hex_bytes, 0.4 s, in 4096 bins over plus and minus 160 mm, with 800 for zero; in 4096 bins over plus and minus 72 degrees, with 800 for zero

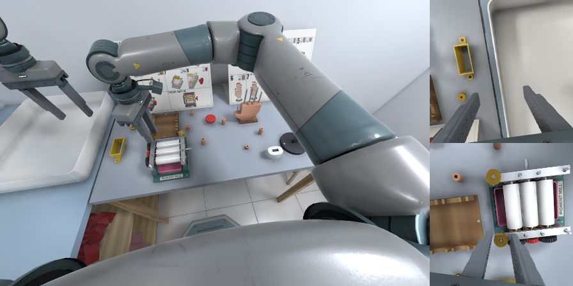R -230 416 326, 1 100 0, -9 0 -100, 33. L -488 352 371, 0 100 1, -99 0 -17, 80. Camera 499, 0 82 57, 100 0 0

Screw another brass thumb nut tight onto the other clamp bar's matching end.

8018018008087F1AA8FFF800800800800800800606
